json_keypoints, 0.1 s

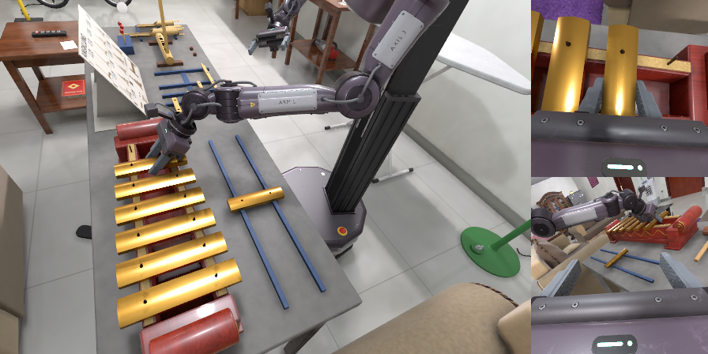R 334 -144 951, 34 94 -7, 88 -34 -33, 110. L 668 287 812, 61 20 -77, 31 -95 0, 42. Base. Camera 485 819 1345, -15 -66 -73, -99 10 11
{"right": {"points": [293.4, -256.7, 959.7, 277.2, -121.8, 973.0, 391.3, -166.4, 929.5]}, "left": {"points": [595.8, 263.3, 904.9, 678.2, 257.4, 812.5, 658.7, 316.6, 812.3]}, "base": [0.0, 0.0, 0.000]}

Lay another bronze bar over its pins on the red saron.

{"right": {"points": [293.5, -256.6, 959.8, 277.3, -121.7, 972.9, 391.4, -166.4, 929.4]}, "left": {"points": [595.3, 263.0, 905.2, 680.1, 250.0, 812.8, 655.8, 323.5, 812.6]}, "base": [-0.2, 0.0, 0.000]}
